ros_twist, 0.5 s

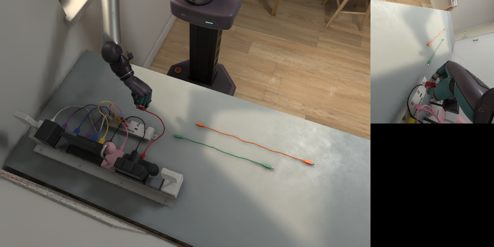R 569 -50 881, 52 6 -85, -13 99 -1, 4, tips 16 32 124, 16 59 125, 7 45 63, -10 43 56, -22 42 51. Base. Camera 969 316 1797, -39 -17 -90, -37 93 -1

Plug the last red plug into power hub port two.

twist: {linear: {x: 0.096, y: -0.004, z: -0.058}, angular: {x: 0.03, y: -0.39, z: -0.16}}
gripper: {position: 0.000}
thumb: {thumb_x: 0.000, thumb_y: 0.000, thumb_z: 0.000}
index: {index_x: 0.000, index_y: 0.000, index_z: 0.000}
middle: {middle_x: 0.000, middle_y: 0.000, middle_z: 0.000}
ring: {ring_x: 0.000, ring_y: 0.000, ring_z: 0.000}
little: {little_x: 0.000, little_y: 0.000, little_z: 0.000}
cmd_vel: {linear: {x: 0.000, y: 0.000}, angular: {z: 0.000}}
